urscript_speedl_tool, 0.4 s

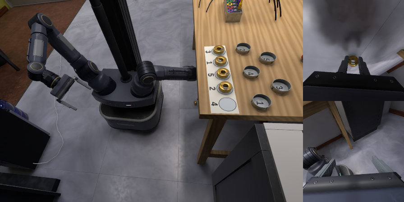R -429 585 455, 74 60 -31, -49 17 -85, 110. L 247 1242 822, -39 78 -48, 22 -43 -88, 28. Camera 1284, -12 82 56, 99 15 0

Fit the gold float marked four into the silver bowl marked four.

speedl(in_tool([0.000, 0.000, 0.000, 0.00, 0.00, 0.00]), a=5) # right
rq_move(0) # right
speedl(in_tool([-0.021, -0.001, 0.015, 0.00, 0.00, 0.00]), a=5) # left
rq_move(190) # left
